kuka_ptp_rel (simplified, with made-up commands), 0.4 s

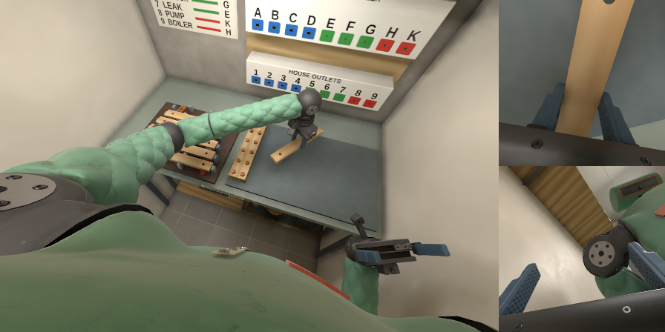R joints -33 4 0 133 0 91 21, 270 -246 1220, -19 5 98, -39 91 -12, 110. L joints 46 24 -63 101 54 -100 29, 692 -9 959, -2 -4 -100, 58 81 -5, 41. Torso joints 887. Base. Camera 124 22 1631, 50 16 -85, 31 -95 0

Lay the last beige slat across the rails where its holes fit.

R: PTP_REL {A1 0.00, A2 0.00, A3 0.00, A4 -0.10, A5 0.00, A6 0.10, A7 0.00}
L: PTP_REL {A1 0.69, A2 10.11, A3 0.79, A4 1.62, A5 4.59, A6 3.27, A7 -18.41}
L: GRIP(31.9)
SET_torso({t1 0.9})
